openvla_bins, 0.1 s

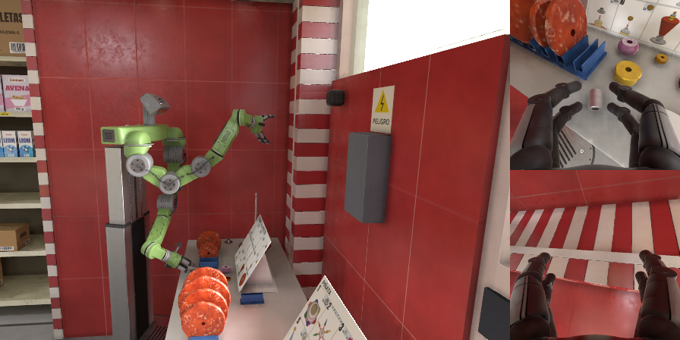R 72 -225 1821, 59 13 79, 18 -98 3, 126, tips 18 -74 147, 18 74 147, -18 74 147, -18 -74 147. L -351 518 1763, 64 51 57, 59 15 -79, 39, tips 19 28 147, 18 -28 147, -18 -27 147, -18 28 147. Base. Camera 864, 1 -98 -17

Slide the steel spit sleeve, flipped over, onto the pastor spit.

128 128 128 128 128 128 255 128 128 128 128 128 128 128 128 128 128 128 128 128 128 129 131 129 124 80 128 128 128 128 128 128 128 128 128 128 128 128 128 128 128
